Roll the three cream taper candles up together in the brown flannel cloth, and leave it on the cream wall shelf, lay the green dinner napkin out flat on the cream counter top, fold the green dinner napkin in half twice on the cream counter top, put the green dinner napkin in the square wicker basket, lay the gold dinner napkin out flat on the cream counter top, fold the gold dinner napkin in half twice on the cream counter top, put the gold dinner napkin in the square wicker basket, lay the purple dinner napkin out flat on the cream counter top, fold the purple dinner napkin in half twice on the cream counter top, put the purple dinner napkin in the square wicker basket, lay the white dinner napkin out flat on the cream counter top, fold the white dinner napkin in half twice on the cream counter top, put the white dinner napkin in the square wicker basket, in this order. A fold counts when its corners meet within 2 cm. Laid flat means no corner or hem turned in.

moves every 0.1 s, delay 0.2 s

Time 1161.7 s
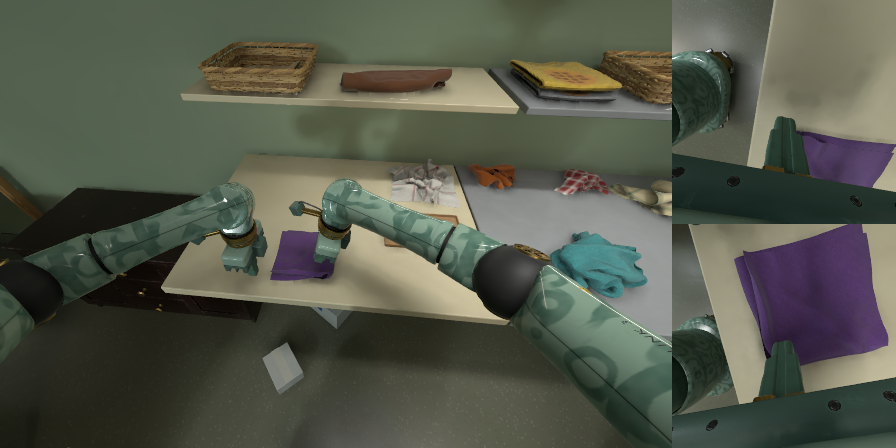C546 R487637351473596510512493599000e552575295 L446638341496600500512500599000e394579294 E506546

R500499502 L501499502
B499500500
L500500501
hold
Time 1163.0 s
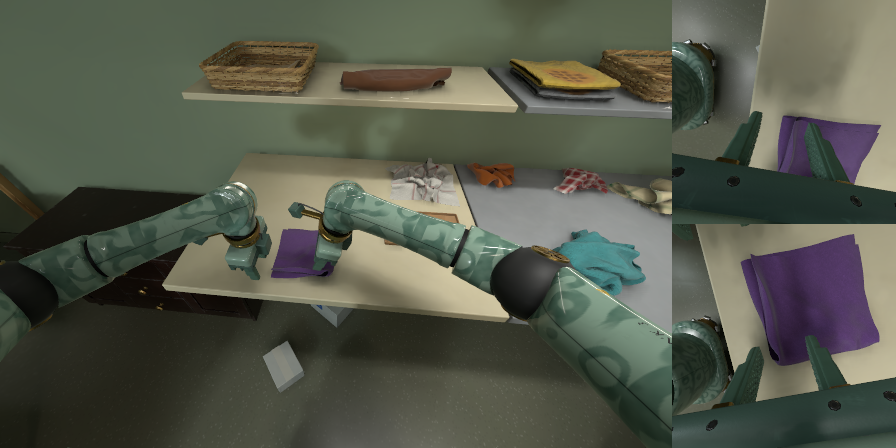C546 R487633349472594521512482598047e558576294 L450634342499599513512487598048e393579293 E506546

R500488484509499501516 L512487498511500498516
R499491485509499501500 L508490498511500497500
R498494486510499501510 L505494497511500498510
R499502488511499500500 L502501495512500498500
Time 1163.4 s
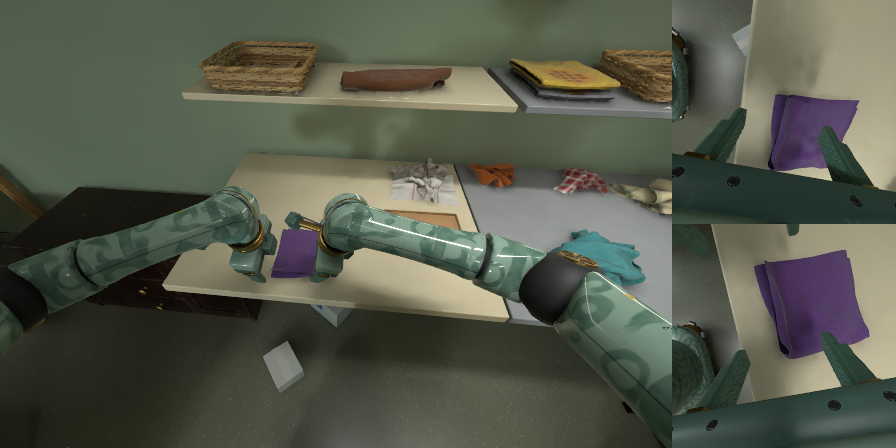C546 R487627342471590533511469594079e567577293 L456628342502595530511470595080e391579292 E506546

R500509490512500499510 L500509493513500498510
R499517491513500499500 L499517492513500499500
R498522491513500499510 L499523491513500499510
R499525493512500499500 L499525492513500499500
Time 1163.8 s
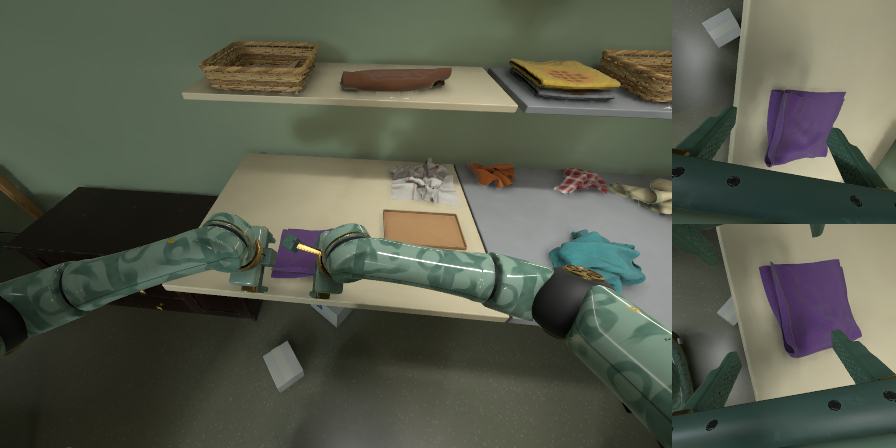C546 R486629337471583548510453588099e571581290 L456630340505588547510453588100e388582286 E506546

R500524495511500499500 L499524494511500499500
R500523498507500499500 L500523497507500499500
R500522501503500500500 L501522500
R500520502 L500520503501500500500
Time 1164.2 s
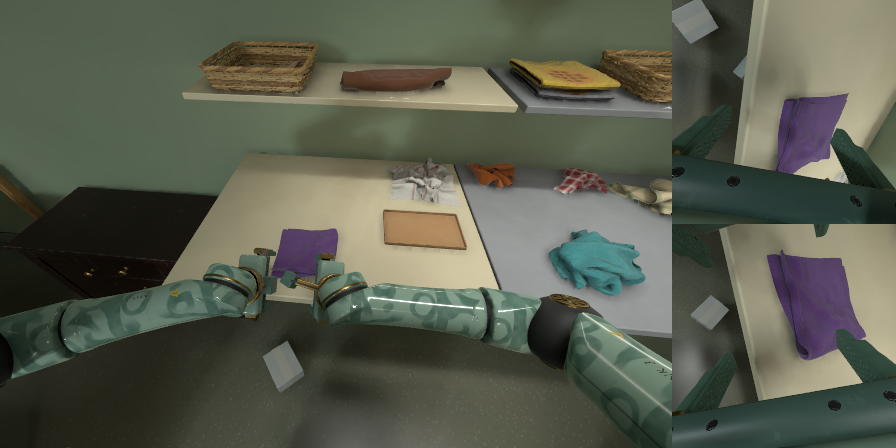C546 R486640335473574561509439579109e570590284 L456641337507579561509439579110e386588278 E506546

R500518504501500500500e496503499 L500519504501500500500
R501515508 L501516507
R501513512 L502513512
R502511514 L502510515
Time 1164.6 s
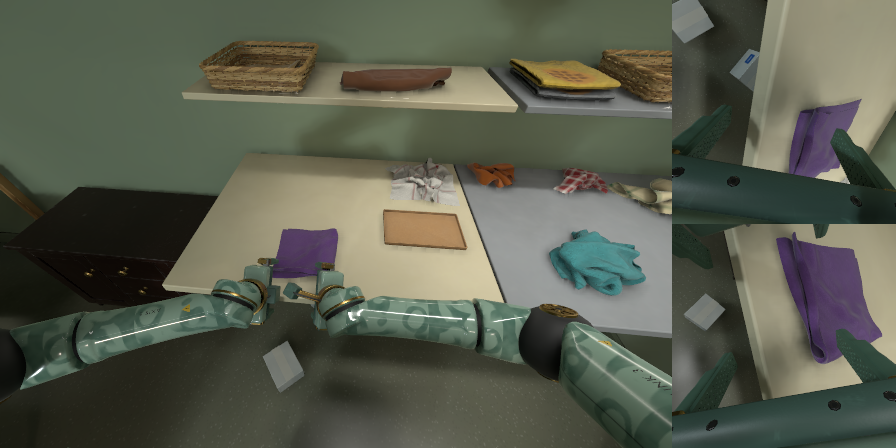C546 R486649337473573563509437577109e568593282 L456650338507578562509437577110e387591276 E506546

R502509514 L502508514
R501506511 L501506511
R501505508 L501505508
R501504506 L500504506
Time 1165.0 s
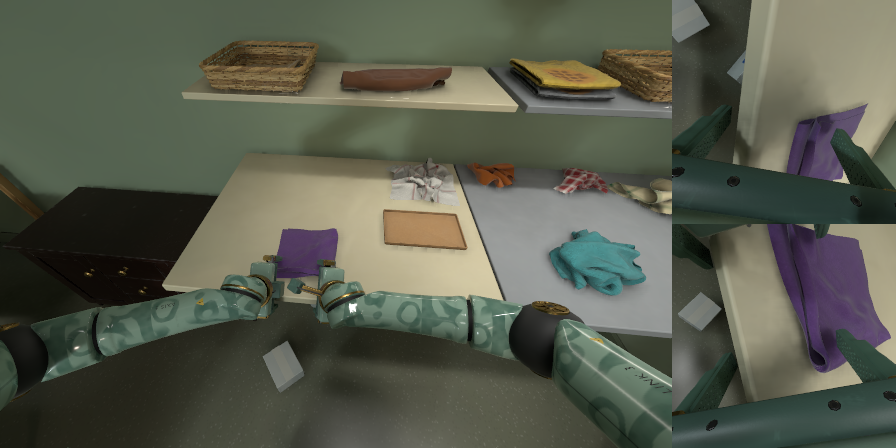C546 R487653342473573563509437577109e566592283 L457654344507578562509437577110e391593278 E506546

R501503504 L500503504
R500504503 L500504503
R500505502 L500505502
R500505500 L501505500
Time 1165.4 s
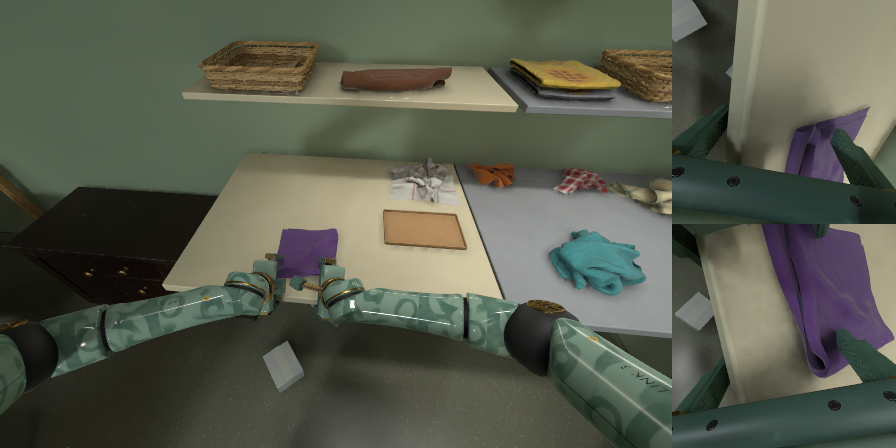C546 R487655345473573563509437577109e565592283 L457656347507578562509437577110e392593279 E506546

R500504500 L501504500
L500502500
hold
hold
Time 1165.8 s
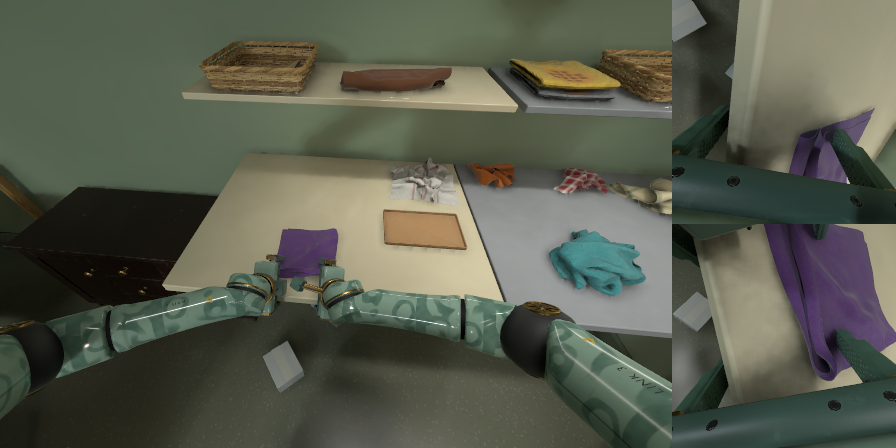C546 R487657346473573563509437577110e564593283 L457658348507578563509437577110e393594280 E506546

hold
R500502498 L500501499
R500502497 L500501497
R500501496500500500500 L500502496501500500500
R500502494502500500500 L499502495502500500500
R500502493503500500500 L499503493503500499500
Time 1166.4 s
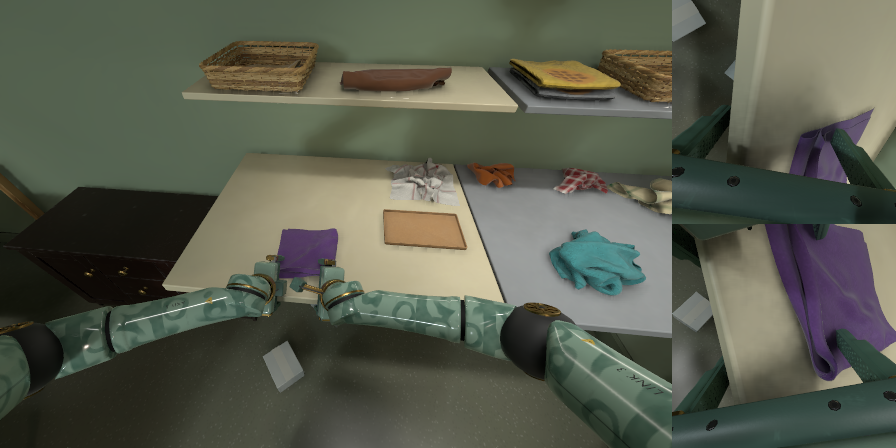C546 R487657345473572563509436577110e564593283 L457658347507577563509437577110e393594279 E506546

R499502492504500499500 L499503491504500499500
R499503490505500499500 L499503490505500500500
R499503489505500500500 L499503489505500500500
R499503489505500500500 L498504489505500500500
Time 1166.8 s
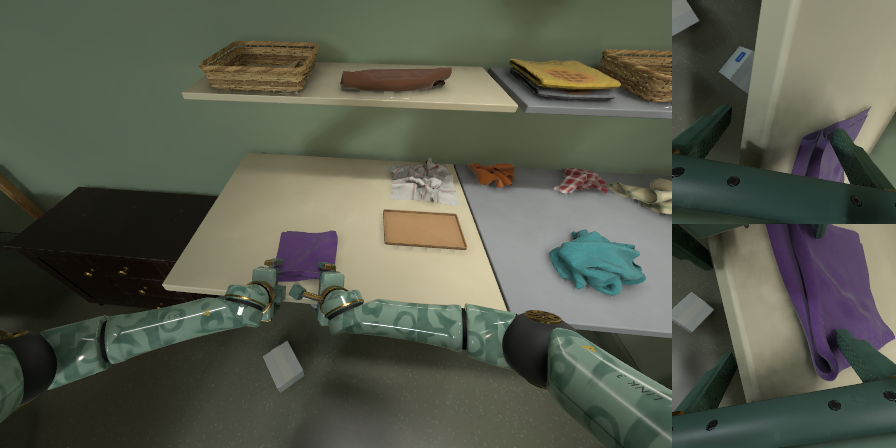C546 R487657343473569567508433573110e564595281 L457659345508574567508432573110e392596276 E506546

R499503490505500499500 L498503489505500499500
R499503490505500499500 L498503489505500499500
R499503490505500500500 L499503490505500500500
R500503491505500500500e499505494 L499503491504500500500
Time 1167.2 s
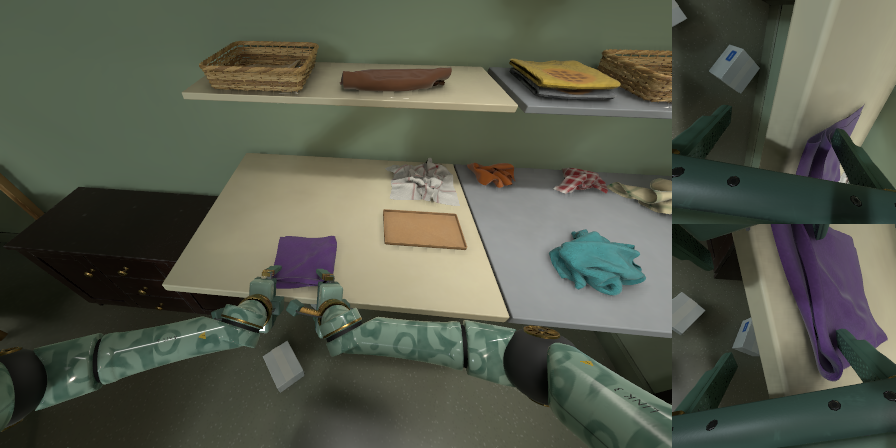C546 R486658339474564572507427567110e564599277 L456659340508568573508426567110e391598272 E506546

R500502492505500500500 L499503491504500499500
R499502492504500500500 L499503492504500499500
R499502492504501499500 L499503492504500500500
R500502492504500499500 L499503492504500500500
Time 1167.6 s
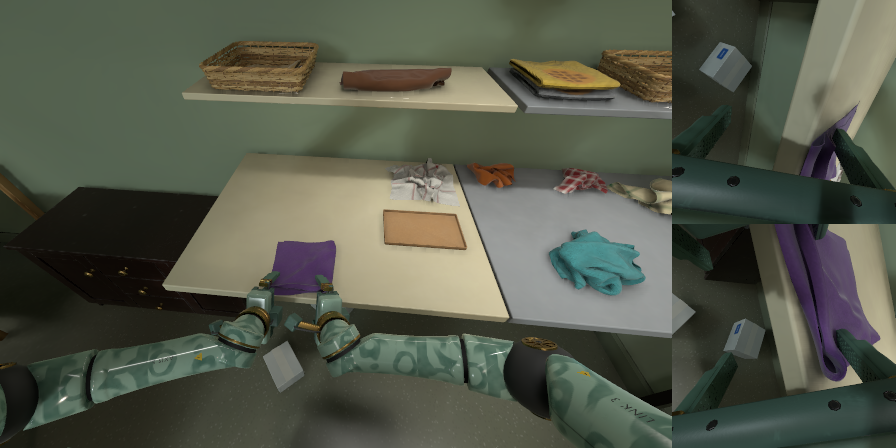C546 R486659335474558577507421561110e564602274 L456660337509562578507421561110e390599268 E506546

R500502492504500500500 L499503492504500499500
R500502493504500500500 L499503492504500499500
R499502493505500500500 L499503492504500500500
R499502493505500500500 L499503493504500500500
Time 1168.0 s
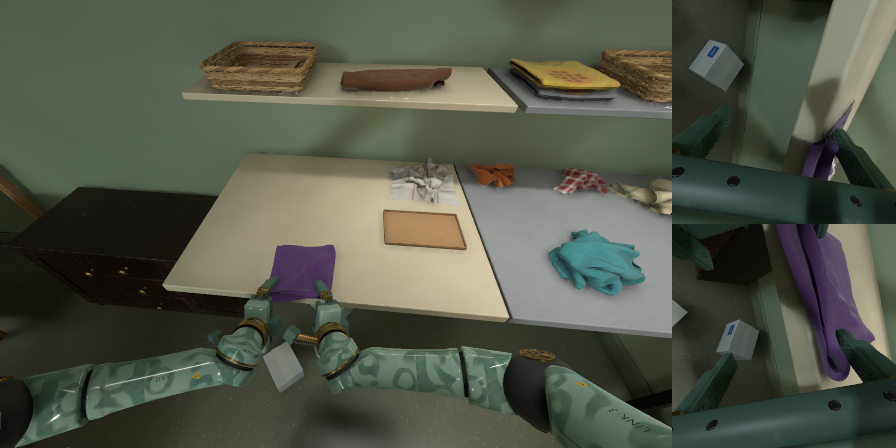C546 R485660332475553581506417556110e564605271 L456661334510556582506417555110e390601264 E506546

R499502494504500499500 L499503493503500500500
R500502494504500499500 L499503493504500500500e500502497
R500502493504500500500 L499503493504499499500
R500501494504501500500 L499503493504499499500
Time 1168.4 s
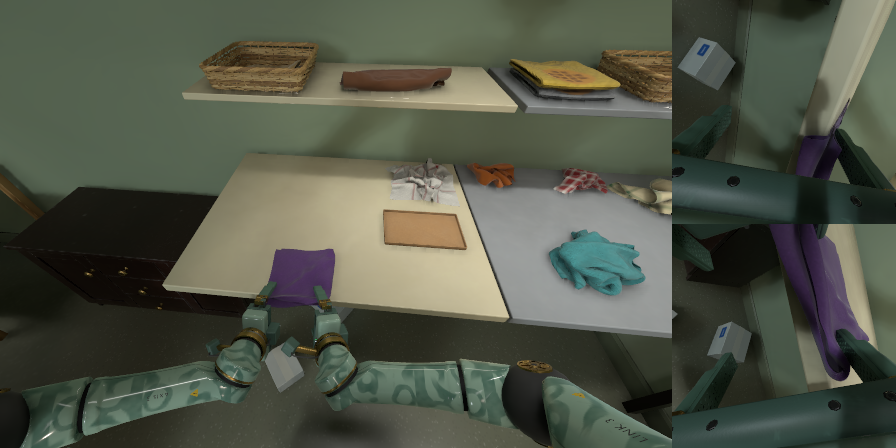C546 R485661329475547585506414550110e563607268 L455661331510550586506413550110e390602261 E506546

R500501496504501499500 L499503494503500500500
R499501497
hold
hold
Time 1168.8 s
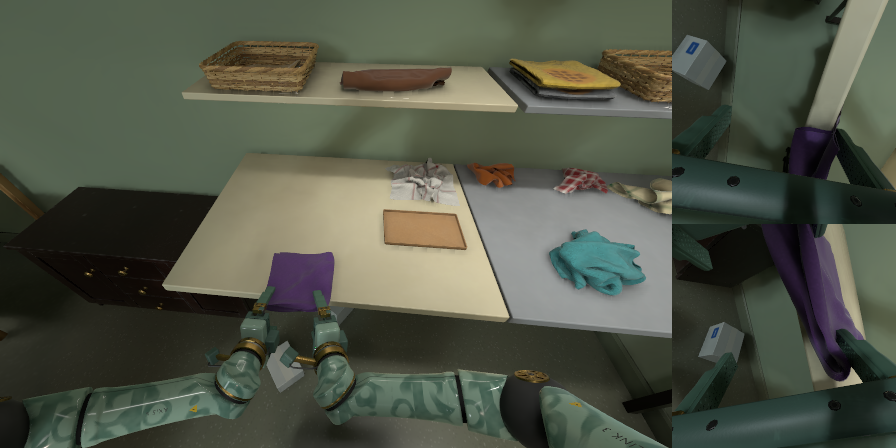C546 R485661327476542588505410544110e562609266 L455662329510544589505410543110e390603259 E506546

hold
hold
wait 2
R500499501501500500500 L500501499501500500500
R500498501503500500500 L500499500502500499500
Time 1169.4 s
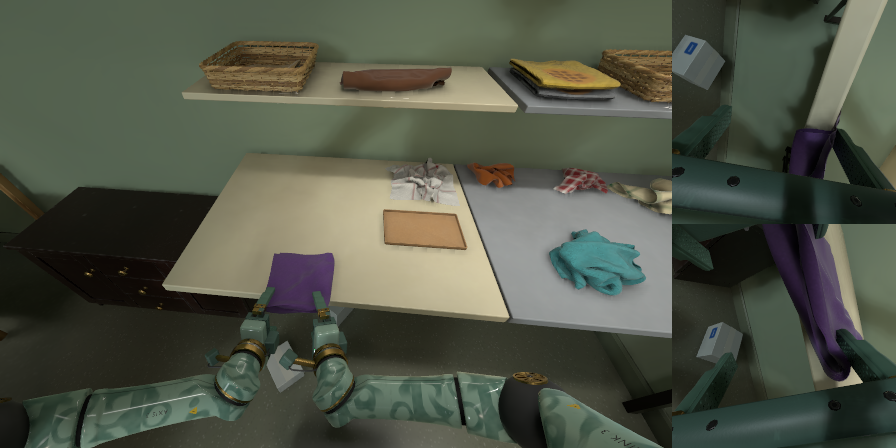C546 R485661327476541588505410544110e562609265 L455662329510543590505410543110e390603259 E506546

R500496502504500500500 L500497501503500499500
R500493502505500500500 L500495501504500500500
R500493502505500500500 L500493501505500500500
R500494501506500499496 L501493502506500499495
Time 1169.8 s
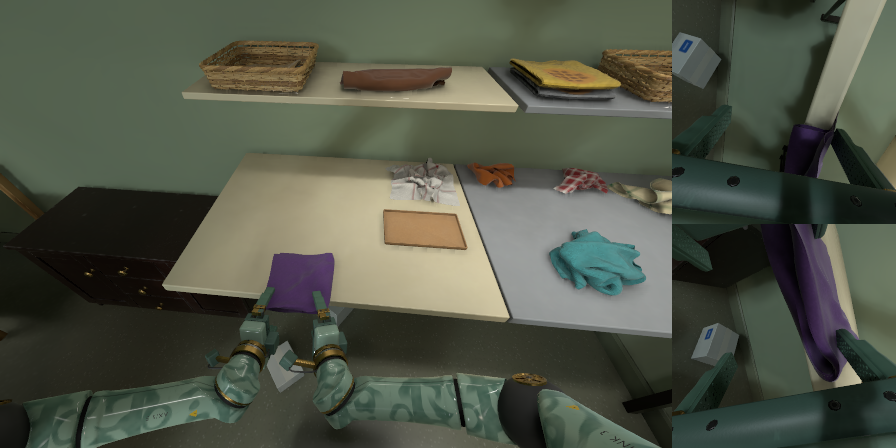C546 R485660327476538589505409540109e562609265 L455661329511540591504408540110e390603259 E506546

R500493501508500499500 L501493502508500499500
R501493501510500499495 L501492502510500499495
R501493501511500499500e495500499 L501492503511500499500
R500492501512500499495 L501492503512500499494
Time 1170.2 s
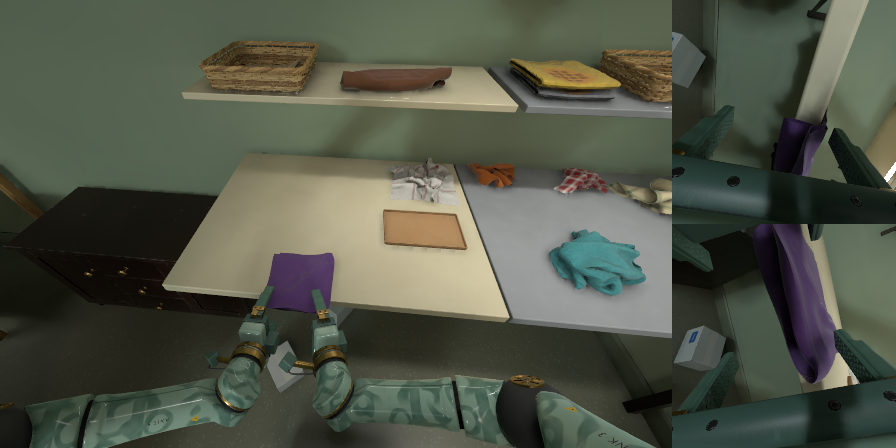C546 R485657328477530593504405531105e561609264 L456658330511532594504405531105e391604258 E506546

R500491502513500499500 L501493502513499499500
R500492500513500499495 L501492502513499499495
R500492500513500499500 L501492502513500499500
R500493501513500499495 L501492501513500498495
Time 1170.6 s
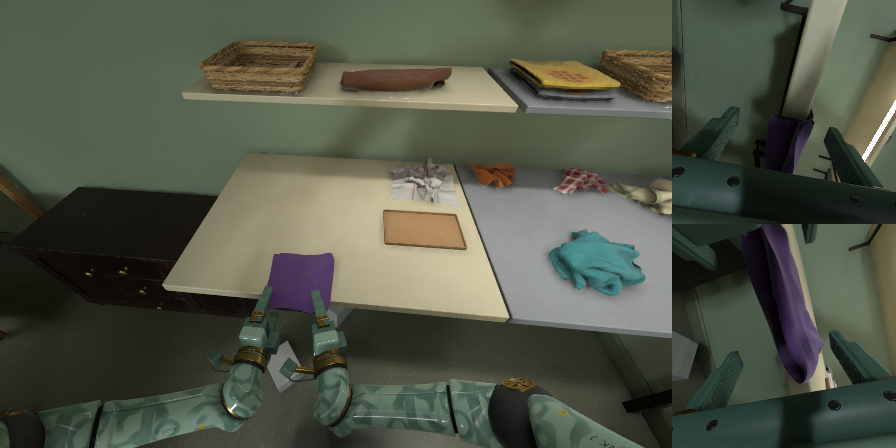C546 R485654329477514596502401514096e558610263 L456655331511514598502401514094e394607256 E506546

R500493500512500499500 L501493500512500498500
R500494499511500499494 L500494500511500499493
R500495499509500499500 L500495499509500500500
R500495499506500499493 L500496497507500500493
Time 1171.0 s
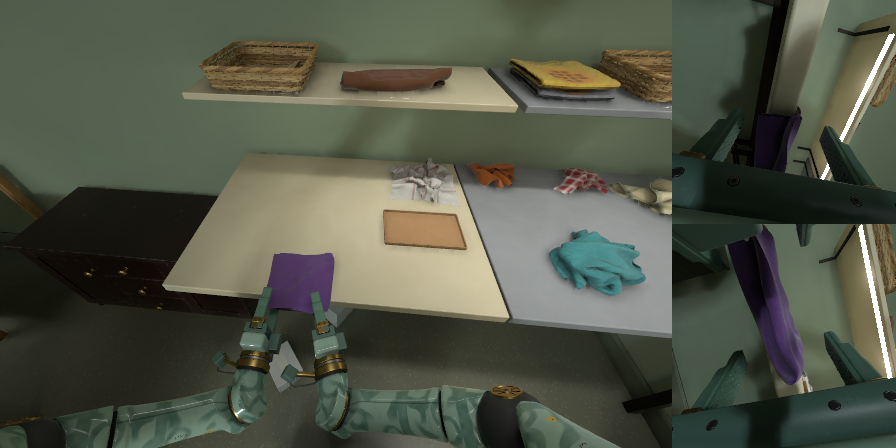C546 R485651329477495597500400495086e554611261 L456652332511495599499400495084e399610255 E506546

R500495497505500499500 L500496495506500499500
R500496496505500500493 L499496494505500499493
R500497497504500500500 L499497494505500500500
R500496498504500499495 L499497495504500500495
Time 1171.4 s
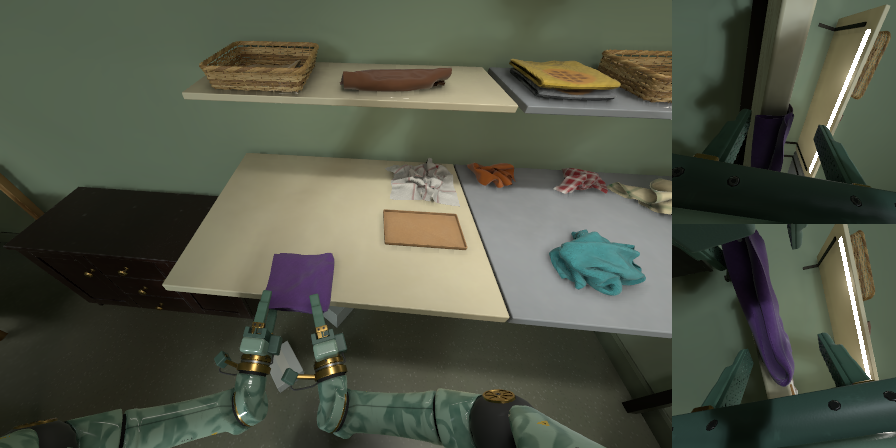C546 R485649328476485596498401484073e552612260 L456650331512483598498401483070e401611255 E506546

R500495498
R500492498502501500493 L500497498501500500494
hold
R500489498503500500492 L500497498501500500495
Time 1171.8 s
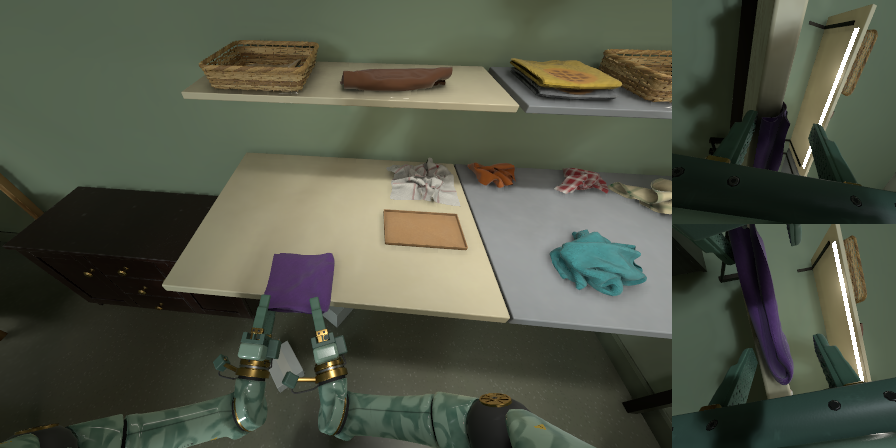C546 R485649327476482595497402481063e551612259 L456649329512478597497402479058e402612253 E506546

R500488498 L500497498
R500485497505501500491 L501496497500500500494
R500484497 L501496497
R500482497506501500490 L501496497500500500494
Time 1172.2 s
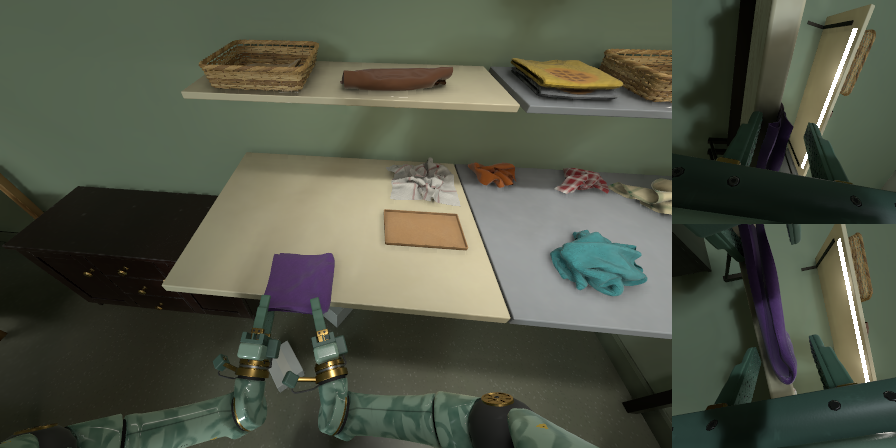C546 R485650327476485596498401484055e552612259 L456648328512478597497403478047e402612252 E506546

R500481497505500500500 L501497497499500500500
R501497497501500500500 L501498497501500500500
R501498497
R501496496502500500506
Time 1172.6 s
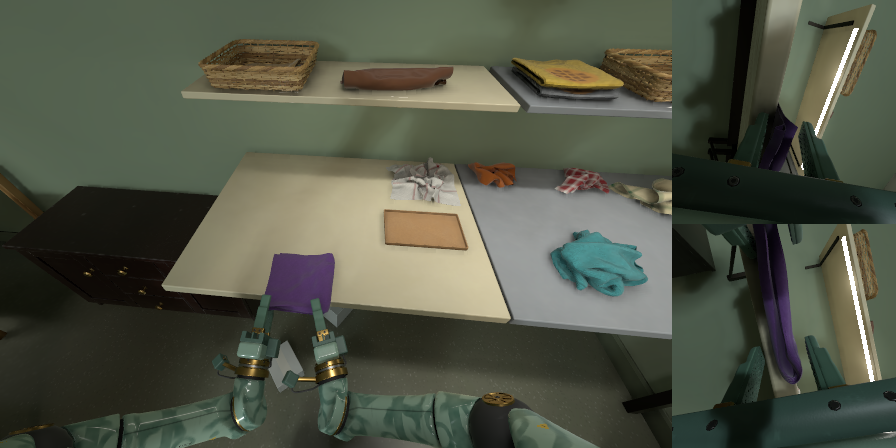C546 R485651327476487596498401486046e552612259 L456648328512479597497402479035e401611252 E506546

L500500499
hold
R501499499502501500492 L500499499500500500492
R500499499502501500500
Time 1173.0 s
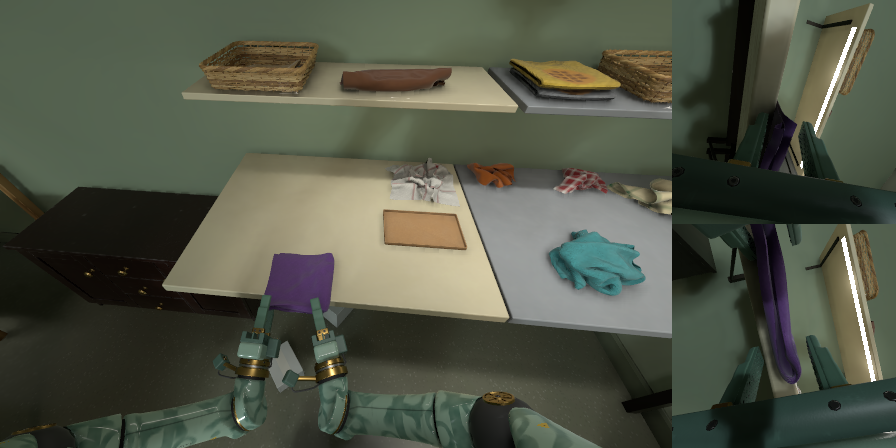C546 R485651328476487596499401487048e552612260 L456648329512478597497403478035e401612253 E506546

R500499497502501499510 L500500500500500500504
R500498495503501499500
R500498495504501500514 L500499499500500500504
R500498495503501500500
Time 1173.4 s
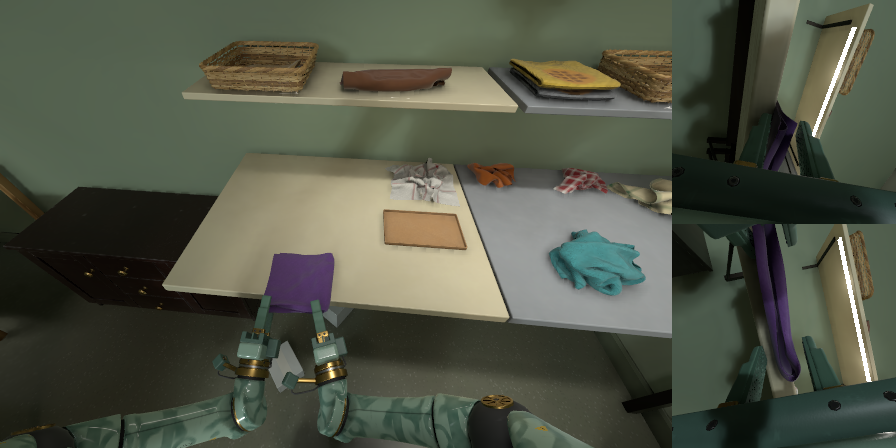C546 R485651327477485596498401484046e551612259 L456648329512478597497403478031e401612253 E506546

R499497497502500500496
R500497499 L500499500499500500500
R500496500501500500497 L500498500499500501497
R500496500 L500498500498500501500
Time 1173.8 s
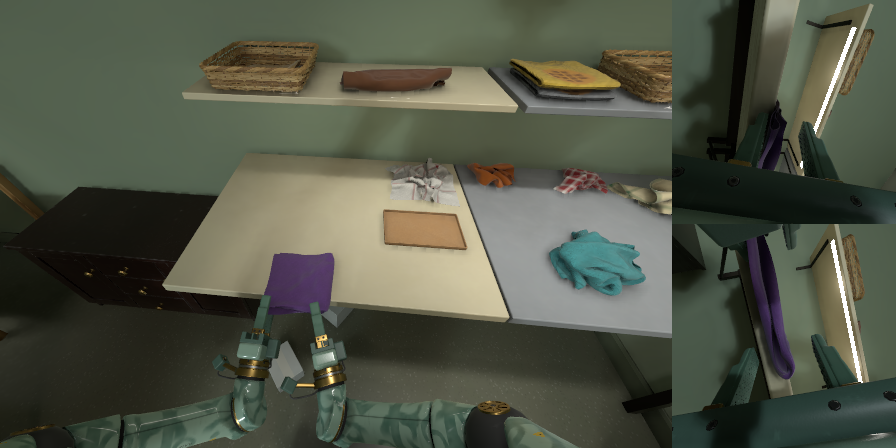C546 R485650325478481596497402480056e550613258 L456648329512478597497403478035e401612253 E506546

R500495500501500500496 L500498500
R501495500 L500497500499500500500
R501495500501500500497 L500497500498500500496
R500495500
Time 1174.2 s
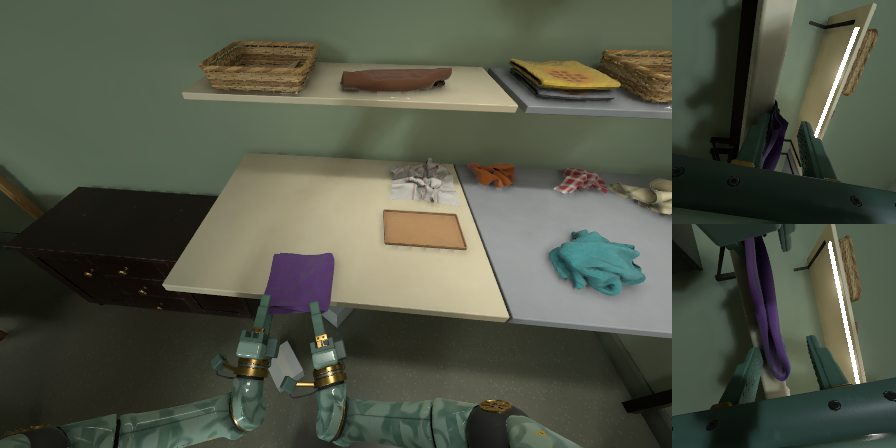C546 R485648325477480595497402479049e550613258 L456647329512480597498402480032e400611253 E506546

R500495500500500500495 L500499499498500500500
R500496501499500500500 L501499499498500500500
R500496501497500500495 L501499500498500500500
R500496501497500500500 L500499500
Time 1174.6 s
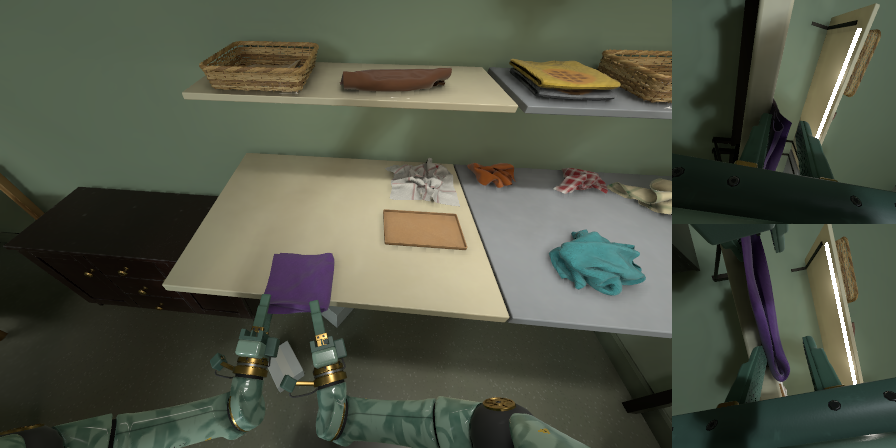C546 R485646325477480595497402478041e552613259 L456646329512483598498401483028e398610253 E506546

R501498501497500500496 L500498500499500500496
R500498501497500500500 L500499500498500500500
R500498501
R500499500499500500500
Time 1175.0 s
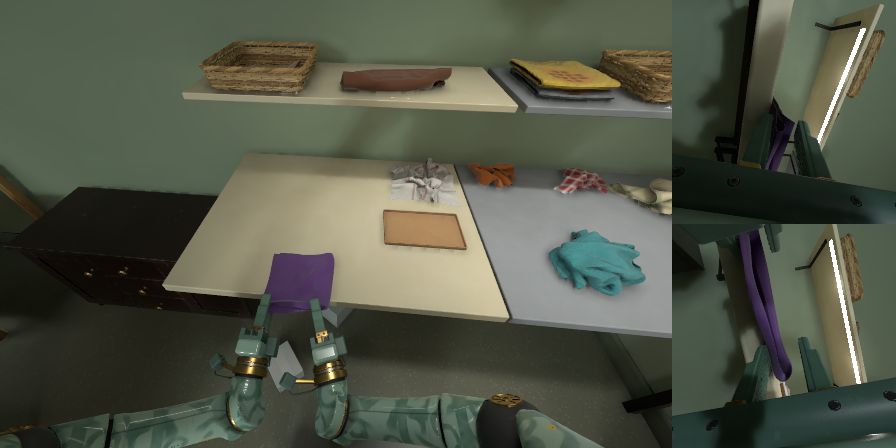C546 R485645326478484596497402483032e554612260 L456646329512485598498401485024e398610253 E506546

hold
hold
hold
R500500500
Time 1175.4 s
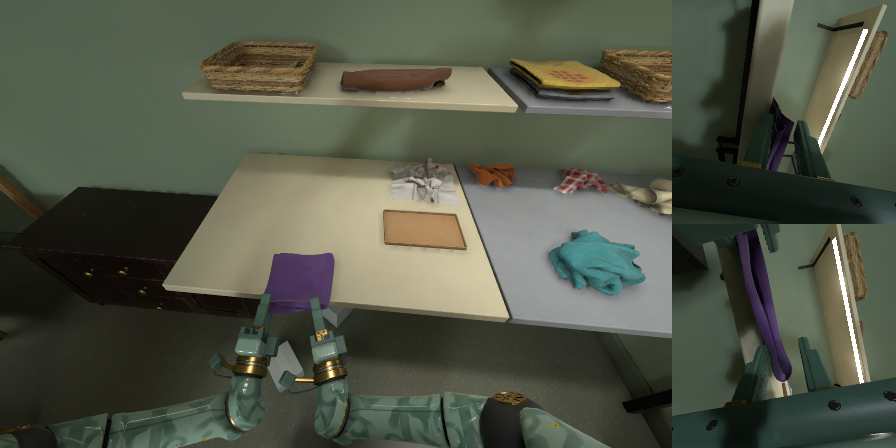C546 R485645326478486596497401485032e555612260 L456646329512486598498401486024e397609253 E506546

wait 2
R500500500496500501497 L500499500496500501500
R500500501492500501496 L500499500493500501497
R501500502491500501500 L500500501491500501500
R500500502491500501493 L500500501491500501497
R500500501493500501500 L500500501493500501500
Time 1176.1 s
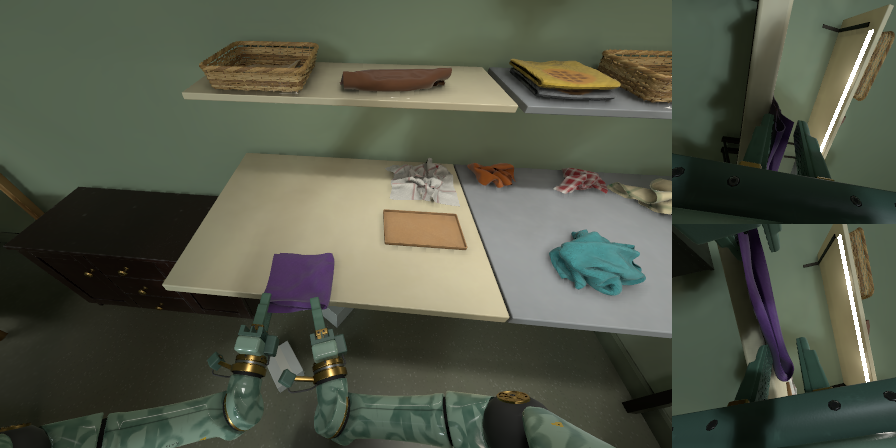C546 R485645326478491597498400490028e557612260 L456646329512492599499400492021e395608253 E506546

R500501501495500500494 L501501500495500500493
R500502501497500500500e502498505 L500502500496500500500
R500502500497500500492e501498504 L500502500497500500497
R500503500497500500492 L500502501498500500500
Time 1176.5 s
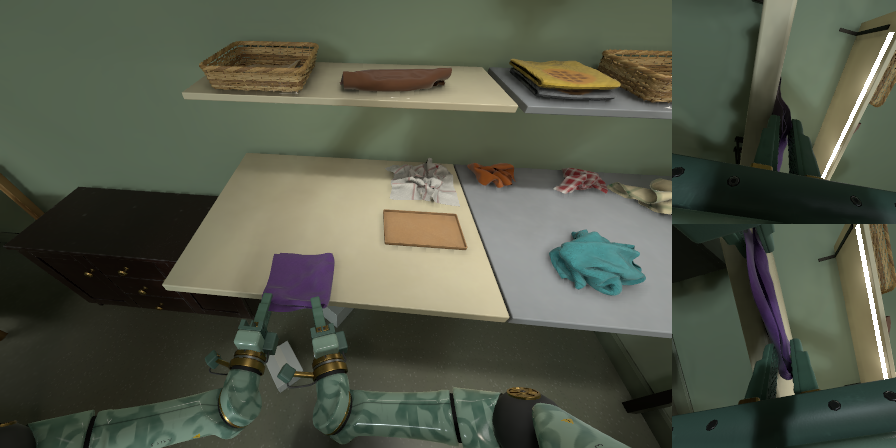C546 R485646327478501598500400501015e560611261 L456646329512503599500400503011e393607254 E506546

R501503500498500500500 L500501500498500501497
R500502500 L500501499
R500501500 L500501500499500500504
L500501500
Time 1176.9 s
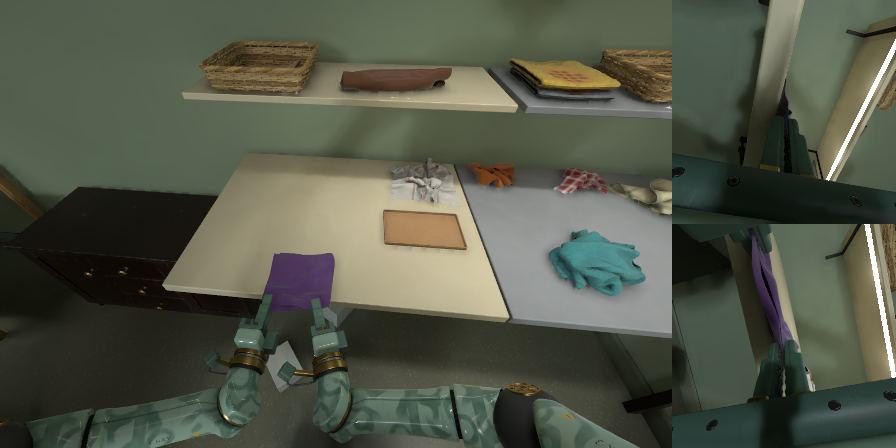C546 R485647327478505597500400505005e560611262 L456647329512507599501400507003e392606254 E506546

hold
hold
R500500499500500500495 L500500500500500500495
hold
R500501500
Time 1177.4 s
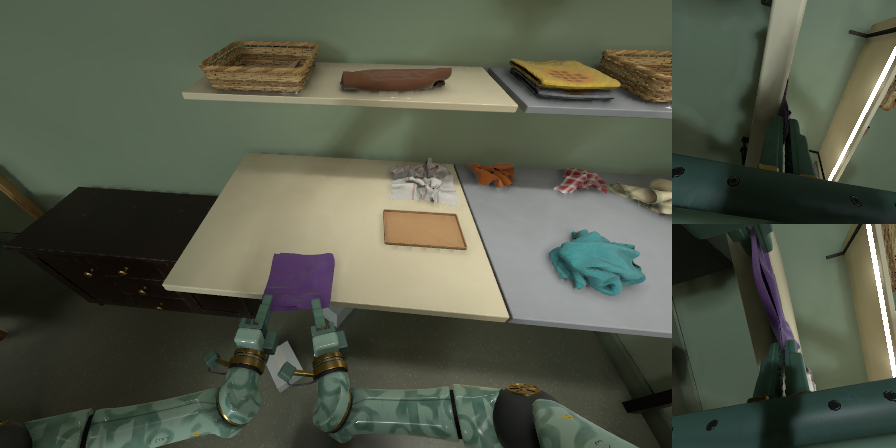C546 R485647327478505597500400505005e560611262 L456648329512508599501400508005e392606254 E506546

L500500499
hold
hold
hold
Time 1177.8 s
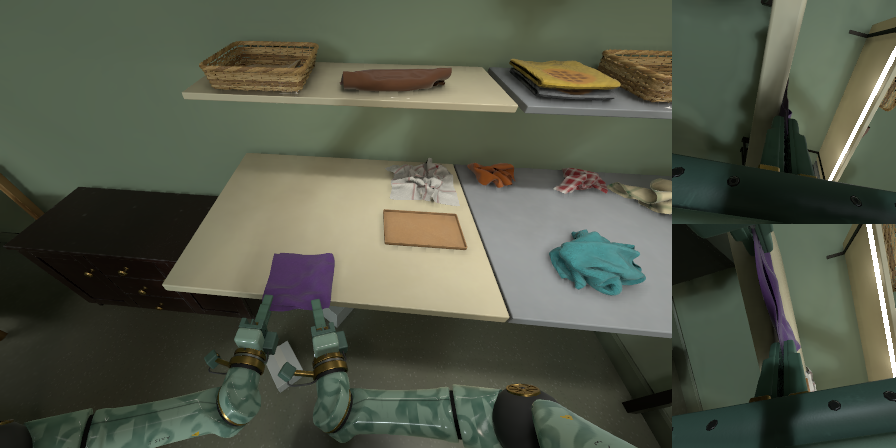C546 R485648327478505597500400505002e560611262 L456648329512508599501400508003e392606254 E506546

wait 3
R500497500497500501500 L500498500499500500500
R500494500495500501500 L500495501497501500500
R501491501494501501500 L500491502495501501500
R501489502493501501500 L500489502494501501500
R500487503492501501500 L501487502493501500500
